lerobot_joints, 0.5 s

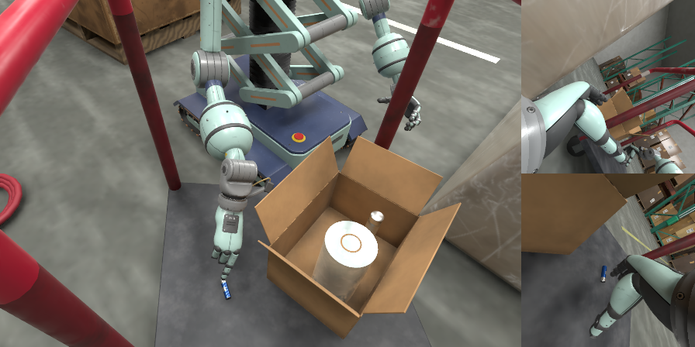R joints 8 16 20 70 -15 -54 21, 450 -556 222, -21 -19 -96, 77 -64 -4, 72, tips 15 -12 123, 16 105 124, 6 44 75, -10 40 66. L joints 15 25 -43 52 -13 59 135, 466 106 338, -11 -98 17, -99 11 3, 96, tips 15 12 123, 21 -106 124, 4 -106 125, -13 -107 122. Torso joints 21. Camera 777 -740 935, -49 45 -75, 66 75 1
{"right_j1.pos": 8.4, "right_j2.pos": 15.6, "right_j3.pos": 20.0, "right_j4.pos": 69.6, "right_j5.pos": -15.5, "right_j6.pos": -54.2, "right_j7.pos": 20.7, "right_grip.pos": 75, "right_thumb_x.pos": 14.9, "right_thumb_y.pos": -12.2, "right_thumb_z.pos": 123.0, "right_index_x.pos": 15.6, "right_index_y.pos": 105.1, "right_index_z.pos": 123.9, "right_middle_x.pos": 5.8, "right_middle_y.pos": 43.9, "right_middle_z.pos": 74.5, "right_ring_x.pos": -10.3, "right_ring_y.pos": 39.8, "right_ring_z.pos": 65.6, "left_j1.pos": 15.4, "left_j2.pos": 25.2, "left_j3.pos": -43.5, "left_j4.pos": 52.2, "left_j5.pos": -13.5, "left_j6.pos": 59.4, "left_j7.pos": 135.3, "left_grip.pos": 100, "left_thumb_x.pos": 15.1, "left_thumb_y.pos": 12.0, "left_thumb_z.pos": 123.1, "left_index_x.pos": 21.1, "left_index_y.pos": -105.6, "left_index_z.pos": 124.2, "left_middle_x.pos": 4.0, "left_middle_y.pos": -106.2, "left_middle_z.pos": 125.3, "left_ring_x.pos": -12.6, "left_ring_y.pos": -106.9, "left_ring_z.pos": 121.5, "t1.pos": 21.4}

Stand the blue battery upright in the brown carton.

{"right_j1.pos": 8.8, "right_j2.pos": 12.0, "right_j3.pos": 23.0, "right_j4.pos": 68.6, "right_j5.pos": -29.9, "right_j6.pos": -52.0, "right_j7.pos": 47.1, "right_grip.pos": 48, "right_thumb_x.pos": 15.0, "right_thumb_y.pos": 6.3, "right_thumb_z.pos": 124.4, "right_index_x.pos": 15.0, "right_index_y.pos": 86.5, "right_index_z.pos": 125.3, "right_middle_x.pos": 5.8, "right_middle_y.pos": 43.9, "right_middle_z.pos": 75.0, "right_ring_x.pos": -10.3, "right_ring_y.pos": 39.7, "right_ring_z.pos": 65.6, "left_j1.pos": 15.5, "left_j2.pos": 25.2, "left_j3.pos": -43.5, "left_j4.pos": 52.0, "left_j5.pos": -13.5, "left_j6.pos": 59.5, "left_j7.pos": 135.2, "left_grip.pos": 100, "left_thumb_x.pos": 15.0, "left_thumb_y.pos": 12.0, "left_thumb_z.pos": 123.1, "left_index_x.pos": 21.1, "left_index_y.pos": -105.6, "left_index_z.pos": 124.2, "left_middle_x.pos": 4.0, "left_middle_y.pos": -106.2, "left_middle_z.pos": 125.3, "left_ring_x.pos": -12.6, "left_ring_y.pos": -106.9, "left_ring_z.pos": 121.5, "t1.pos": 21.9}
